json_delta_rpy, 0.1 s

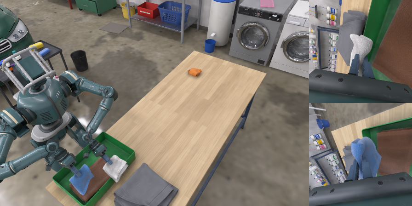R 518 -188 241, 58 1 -82, -82 -1 -58, 11. L 547 -1 130, 76 -1 -65, -65 0 -76, 10. Base. Camera 1252 -417 1350, -45 57 -69, 81 58 -4

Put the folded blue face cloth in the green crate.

{"right": {"grip": 0.05}, "left": {"position": {"x": -5.3, "y": 0.4, "z": -5.6}, "rotation": {"roll": 0.0, "pitch": 0.3, "yaw": 0.0}, "grip": 0.06}}
